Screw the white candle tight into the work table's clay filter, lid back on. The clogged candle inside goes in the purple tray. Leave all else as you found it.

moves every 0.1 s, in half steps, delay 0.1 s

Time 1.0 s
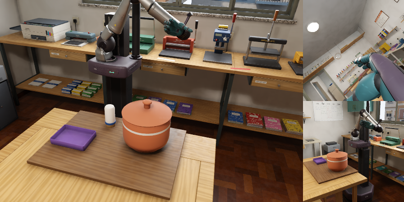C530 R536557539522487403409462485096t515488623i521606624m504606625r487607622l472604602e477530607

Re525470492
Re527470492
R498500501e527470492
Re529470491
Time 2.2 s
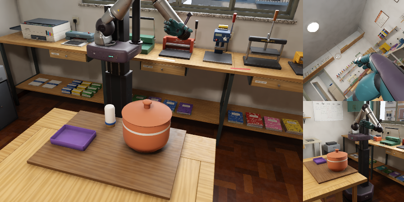C530 R536557539522487403409462485096t515488623i521606624m504606625r487607622l472604602e489514603

Re529478491
Re527478490
R498498500e527480490
Re525482492
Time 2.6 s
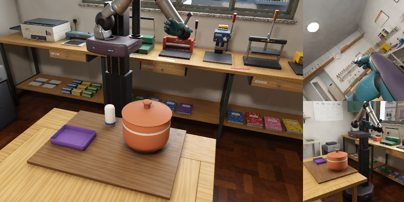C530 R537557539522487403409462485096t515488623i521606624m504606625r487607622l472604602e494510602

Re520484493
R496498501e518488494
Re514492495
hold
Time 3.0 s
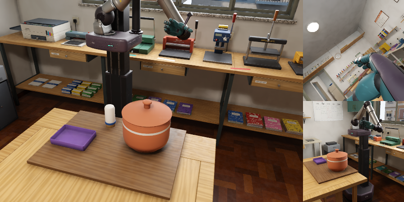C530 R536557539522487403409462485096t515488623i521606624m504606625r487607622l472604602e497507600

Re507496498
hold
hold
R498498501
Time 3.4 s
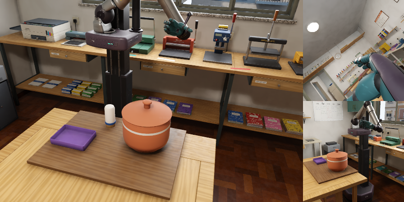C530 R536556539522487403409462485096t515488623i521606624m504606625r487607622l472604602e499506600

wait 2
B500501500
B501506501
B503515503
B505525505
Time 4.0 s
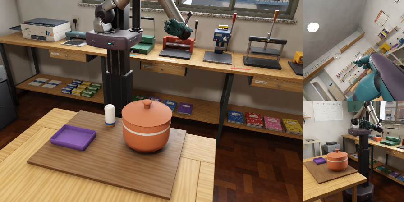C530 R537556539522487403409462484096t515488623i521606624m504606625r487607622l472604602e499506600

B507534507
B509542509
B510548511
B510553511
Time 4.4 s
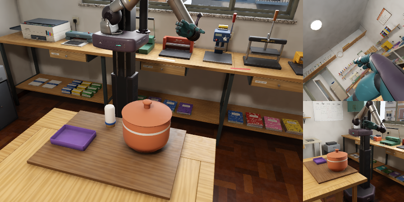C530 R553556532524487404409462482096t515488623i521606624m504606625r487607622l472604602e512506594

B511557512
B511558512
B511558512
B511556512
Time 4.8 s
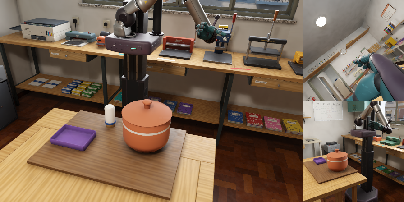C530 R577557524527487405410462479096t515488623i521606624m504606625r487607622l472604602e533506584

B510553511
B509548510
B508541508
B507533507
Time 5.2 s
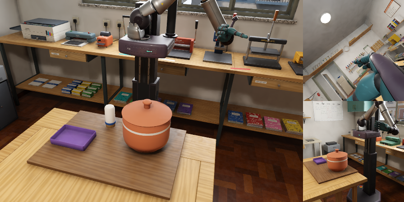C530 R599557517530487406411462476096t515488623i521606624m504606625r487607622l472604602e554506575

B505524505
B503515504
hold
hold
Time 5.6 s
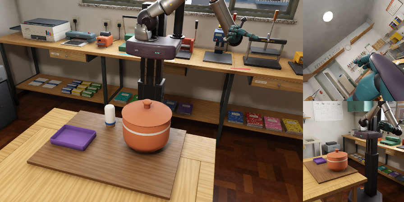C530 R609556514532487406411462475096t515488623i521606624m504606625r487607622l472604602e564505571

hold
hold
hold
R479508494504500500500t500506501i500494501m500493500r500493500l500495503
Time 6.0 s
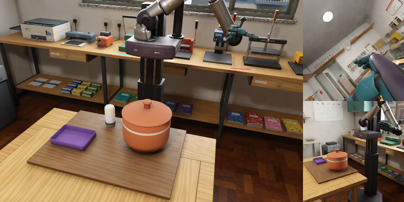C530 R608556514532487406411462475096t515488623i521606624m504606625r487607622l472604602e564506571

R453516489510502502500t500512501i500488501m500488500r500488500l500491505
R417528478519502501500t500513501i500486501m500488500r500488500l500491504
R392538468526504503500t500512500i500489500m500488500r500488500l501490504
R373546463531504503500t500505500i500499500m500498500r500494500l501494502
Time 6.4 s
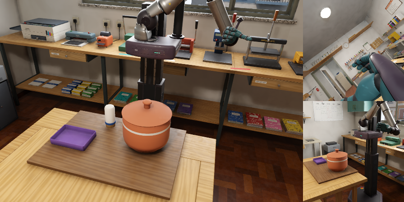C530 R600560512531493405411463473077t515501624i521592626m504594625r488594622l472595607e562503569

R363550462533506504500t500509500i500496500m500497500r500494500l500495502
R359552460535506502500t500505500i500496500m500495500r500496500l500496501
R357552460535508502500i500496500m500495500r500496500
R359552460535508504500i500497500m500495500
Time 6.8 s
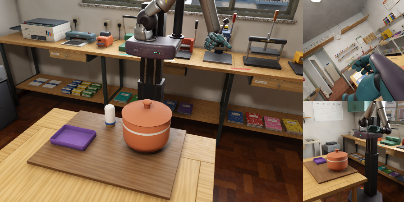C530 R578569505529512405411467469063t515509624i521586626m504588625r488586622l473588609e554496563

R359552460535510504500t500512500i500495500m500498500e448468472
R359554460535510504500t499500500i500499500
R359554460535510504500t500497500
R359554460535510504500t500494500
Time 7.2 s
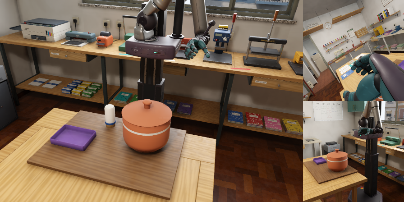C530 R555579498524531408410471467056t515514625i521583626m504585625r488585622l473587609e545490558

R360552458535510504500
R359552460534512506500
R357552460534512506500
R359554460534512506500
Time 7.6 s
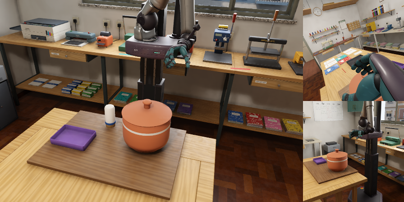C530 R532589490518549415409475467060t515510625i521585626m504585625r488585622l473587609e536487551

R359554460532512506500
R365552462531512507500
R373548463530512507500
R395540472524512505500
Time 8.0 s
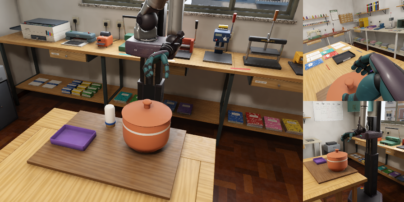C530 R509598483510564424408477468060t515510625i521585626m504585625r488585622l473587609e528487543

R422530480518508504500e479508471
R455516490
R478506496506502502500
hold
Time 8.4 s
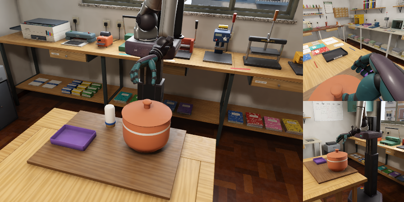C530 R496604480506572430407478470060t515510625i521585626m504585625r488585622l473587609e523488537

R497498503500502500500
hold
hold
hold
hold
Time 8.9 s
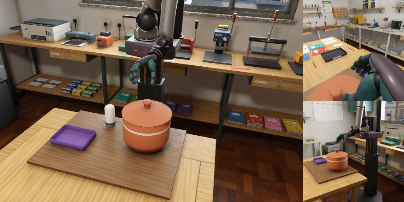C530 R496604480505572431407478471060t515510625i521585626m504585625r488585622l473587609e523488537

hold
R498498506
hold
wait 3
R502514488t500503500i500499500m500499500r500497500l500497500
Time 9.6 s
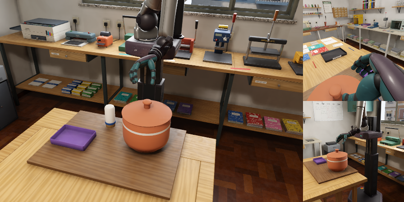C530 R496603480505572431407478471060t515510625i521585626m504585625r488585622l473587609e523488537

R507530470t501514499i500494500m500496500
R514552450t500505500i500498500m500499500
R519562439t501515498i500491499m500494499
R517564442t500494500i500501500m500499500
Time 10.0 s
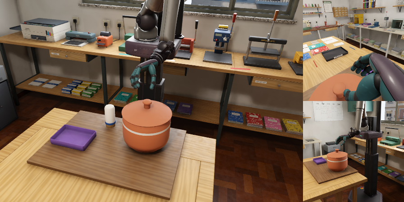C530 R497609474505572431407478471049t515518624i521581626m504583625r488582622l473584609e525492532

R511558453
R506550468i500504500
R502542477
R500528487
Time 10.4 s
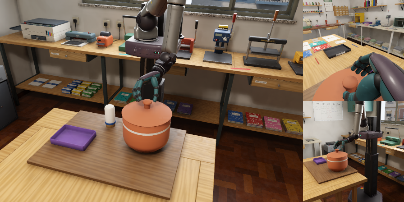C530 R500619466505572431407478471053t515513624i521581625m504581625r488582622l473584609e529503523

hold
hold
hold
hold
Rt500506500i500495500m500495500r500495500l500496500
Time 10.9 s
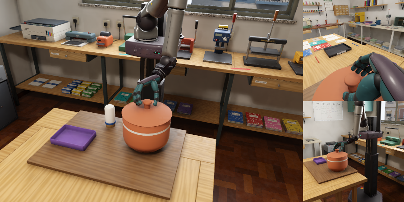C530 R500622465505572431407478471054t515513624i521581625m504581625r488582622l473584609e530506520

hold
Ri500495500m500495500r500495500l500496500
Rt500504500i500495500m500495500r500495500l500496500
Rt500503500i500495500m500495500r500495500l500496500
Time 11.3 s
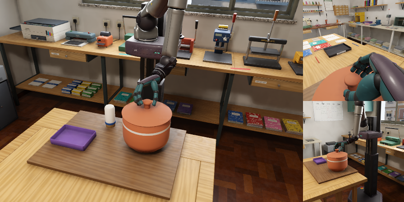C530 R500622465505572431407478471043t515518624i521576625m504576625r488577622l473579609e530506520

Rt500503500i500495500m500495500r500495500l500496500
Rt500504500i500495500m500495500r500495500l500496500
Ri500501500m500495500r500495500l500496500
Rt499504500i500501500m500495500r500495500l500496500
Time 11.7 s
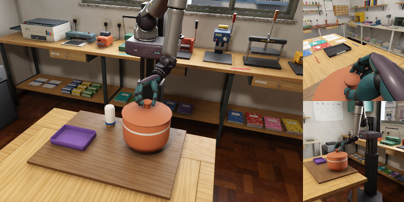C530 R500622465505572431407478471033t516522624i521572626m504569625r488570622l473574609e530506520

Rt499504500m500495500r500495500l500495500
Rt500504500m500495500r500495500l500495500
Rt500504500m500500499r500495500l500495500
Rt501506499i500496500m500498499r500499500l500496500
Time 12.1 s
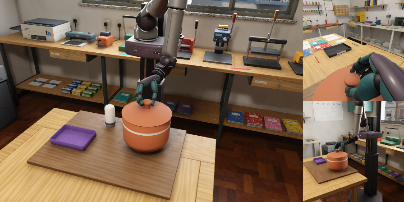C530 R500622465505572431407478471029t515526624i521573626m504565626r488564622l472568609e530506520

Rt502518495i500490498m500494498
Rt503528490i499484496m500490497r500501500
Rt502522493i499487497m500492497
R497484503500496500500t502519494i499489497
R495462502502490501500t502522492i500487496m501492496
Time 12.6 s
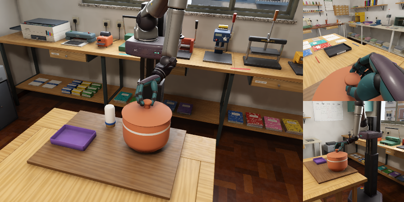C530 R500622465505572431407478470024t515529624i521571625m504565626r488563622l472565609e530506520

R481440487504480501500t504525490i500485496m501491496
R460428464504468500500t504528489i500484496m501490496
R431434438506460500500i499484496
R411456418504456500500
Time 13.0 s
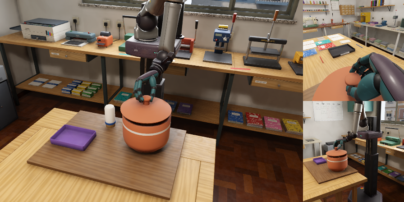C530 R498615462511573433410478461024t514529623i522571625m504565625r488563622l472565609e525499524

R398476407502456501500
R394488401500458500500
R390494399498458499500e369526462
R390494399498458499500
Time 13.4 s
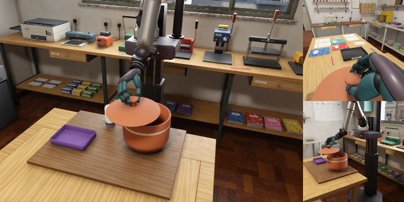C530 R484610447527575440423479440024t514530623i521571625m504565626r488563622l472565609e505496520

R392502400496458499500
R393518403493456497500
R407548418493462495500
R429584439
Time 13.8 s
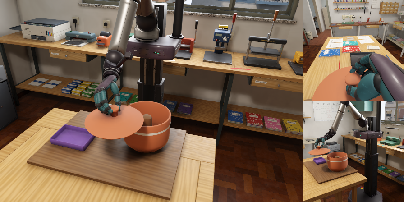C530 R468612430542574447440479423024t514530623i521571625m504565626r488563622l472565609e482504514

R458612465e446620446
R482630485
R498636495
R500638500
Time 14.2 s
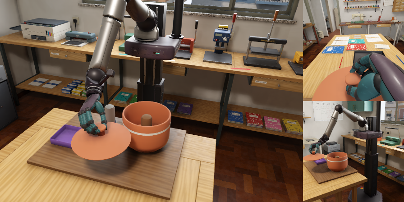C530 R459629422549572451448479417024t514530623i521571625m504565626r488563622l472565609e469522506

R499626502
R499606502
R501580503
R500558504
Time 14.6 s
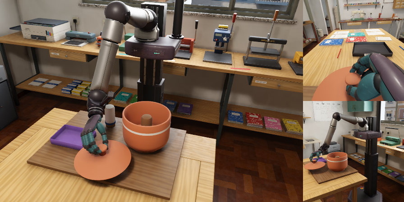C530 R459651421549572451448479417024t514530623i521571625m504565626r488563622l472565609e466541500

R500536504
R499518504
hold
hold
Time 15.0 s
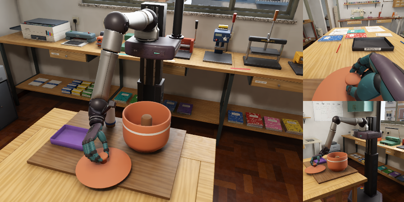C530 R459659422549572450448478418024t514530623i521571625m504565626r488563622l472565609e466549499

hold
R499498502t504521493i499487497m501491497
Rt501507498i500496499m500497499
Rt500499500i500501500m500501500r500501500l500501500
Rt500497500i500503500m500503500r500504500l500504500
Rt500496500i500505500m500505500r500506500l500506500
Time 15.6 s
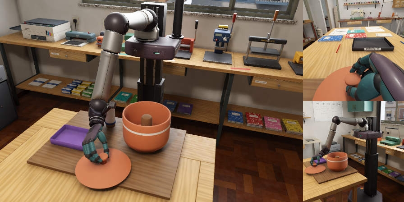C530 R459660421548572450448478418026t514528624i521572625m504566626r488563622l472565609e466550499

Rt501482500i500516500m500516499r500517500l499518500
Rt502479500i500513500m500517499l500516500
Rt501487501i500505500r500512500l501511499
Rt500497500m500504500r500506500l501505499
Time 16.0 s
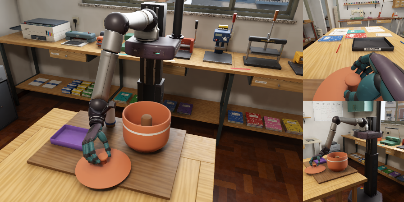C530 R459659421548572450448478418056t514512624i521586626m504580625r488578622l472581610e465550499

Rl500503500
hold
R501498503
hold
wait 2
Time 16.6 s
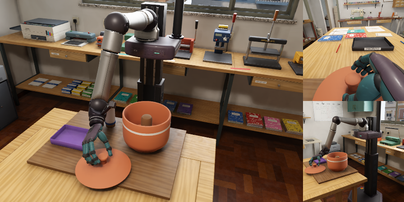C530 R459659422548572450448478418060t514509624i521584626m504585625r488584622l472587609e466550499

R499496502t501500500
R499492502
R499474502e509480499
R501450503502502501500
R505412504515514499500
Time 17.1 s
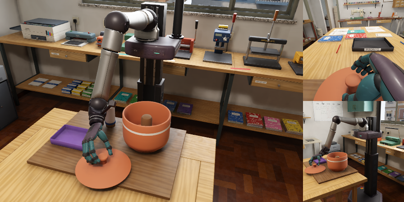C530 R459658422548572450448478418060t515509624i521584626m504585625r488584622l472587609e466549499

R512380509532528499500
R520354514546540498500
R530346524555550501500
R548358543561560503500
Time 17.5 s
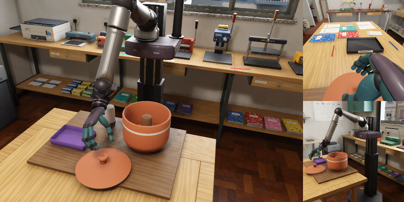C530 R460639423541580456435492425060t515509624i521584626m504585625r488584622l472587609e473527502

R572378565562568506500
R596416587557570506500e727426561
R610450601552568511500
R611478609546566515500
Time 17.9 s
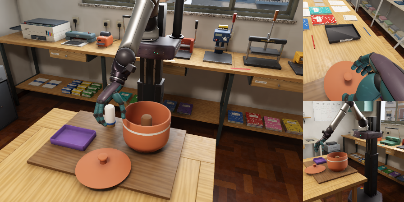C530 R471621434526593474412511454060t515509624i521584626m504585625r488584622l472587609e503505513

R612494612542564518500
R614504613538564518500
R611510609535564521500
R592516592530572517500
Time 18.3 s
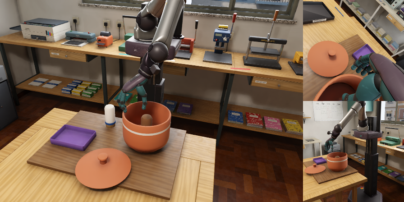C530 R489620453510599490401509492060t515509624i521584626m504585625r488584622l472587609e532505522

R565522567523580513500
R535524539514584507500
R514526520507580503500
R503518510504558501500
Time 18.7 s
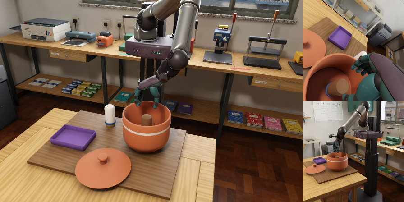C530 R499624463500600499407500536060t515509624i521584626m504585625r488584622l472587609e544514523

hold
R499502504500512500500
hold
hold
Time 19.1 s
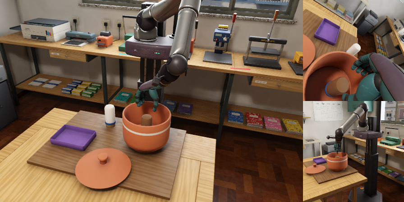C530 R499626464500600500416500554060t515509624i521584626m504585625r488584622l472587609e543519519

R499500502
R499506502500512500500t500503500r500499500l500498500
R497516503500534500500t500509500i500496500m500498500
R495530502500564500500t500503500i500499500m500499500
R492546504500590500500t500499500i500499500m500498500
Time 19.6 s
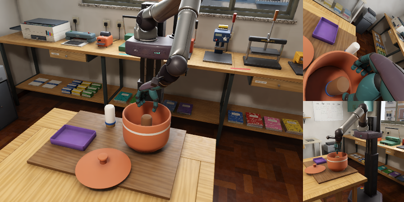C530 R500626464499600500419500559056t515512624i521583626m504584625r488584622l472585609e542521517

R494558504501606498500
R496568505501612498500
R496566505499604497500
R498558506498588499500
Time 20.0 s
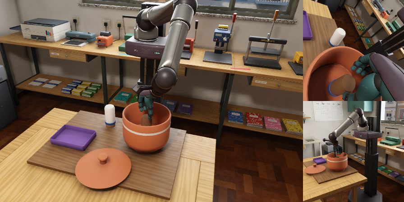C530 R499635464499600500463500593055t515512624i521582626m504582625r488584622l472585609e533532507

R498540506500564500500
R499522504501538498500
R499508504
hold
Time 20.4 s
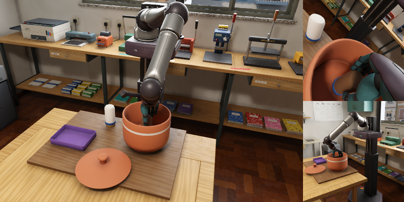C530 R499643464499600501504500600056t515512624i521582626m504582625r488584622l472585609e525538501

R499500504
hold
Rt500505500i500496500m500495500r500495500l500496500
Ri500495500
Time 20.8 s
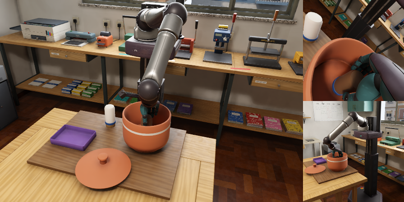C530 R499644464500600501506499600055t515512624i521582626m504582625r488583622l472585609e525538501

Rt500505500i500495500m500495500r500495500l500496500
Rt500504500i500495500m501500500r500495500l500496500
Rt500504500i500494500r500494500l500496500
Ri500497500m500498500r500495500l500495500
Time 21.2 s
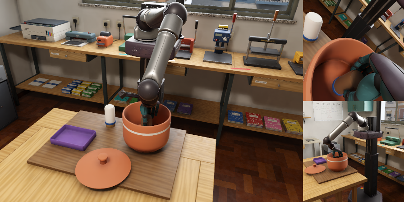C530 R499644464500600501506499600046t515517624i521577626m504579625r488576622l472578609e525538501

Rt501516497i499492498m500494499
Rt502528493i499485496m500491498
R499500502500498500500t503532491i499482496m500491498
R499500504500488500500t503532491i499481496m500489498r500498500l500498500
R499500504500472500500l500497500
